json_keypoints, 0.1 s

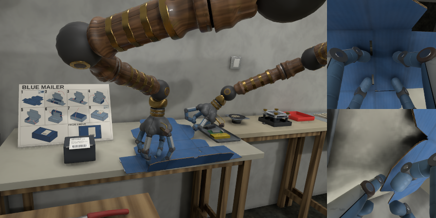R 813 -128 40, 36 56 -75, 34 66 66, 15, tips 0 0 179, 34 0 132, 0 34 132, -34 0 133. L 616 201 22, 0 4 -100, -59 80 3, 69, tips 0 45 179, 45 0 178, 0 -44 178, -44 0 179. Base. Camera -192 643 457, 84 -49 -24, -50 -87 5
{"right": {"points": [769.6, -195.4, 129.6, 807.2, -140.0, 28.5, 819.1, -117.0, 51.5], "thumb": [0.0, 0.2, 179.1], "index": [33.8, 0.2, 132.4], "middle": [0.0, 34.5, 131.9], "ring": [-34.5, -0.3, 132.5]}, "left": {"points": [615.2, 196.2, 141.8, 589.4, 236.7, 23.2, 642.1, 165.1, 20.6], "thumb": [0.0, 45.0, 178.9], "index": [44.8, 0.3, 178.4], "middle": [0.5, -43.5, 178.4], "ring": [-44.3, 0.0, 178.8]}, "base": [0.0, 0.0, 0.000]}

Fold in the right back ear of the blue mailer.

{"right": {"points": [760.6, -193.3, 154.3, 795.6, -132.6, 55.4, 805.0, -108.9, 79.3], "index": [33.9, 0.3, 132.3], "middle": [0.0, 34.6, 131.8], "ring": [-34.5, -0.3, 132.4]}, "left": {"points": [614.6, 194.5, 137.0, 587.3, 238.4, 19.0, 642.9, 163.1, 15.3], "thumb": [0.0, 45.0, 179.0], "index": [47.9, -0.9, 179.6], "middle": [1.9, -48.6, 180.5], "ring": [-44.4, 0.0, 178.9]}, "base": [0.0, 0.1, 0.000]}
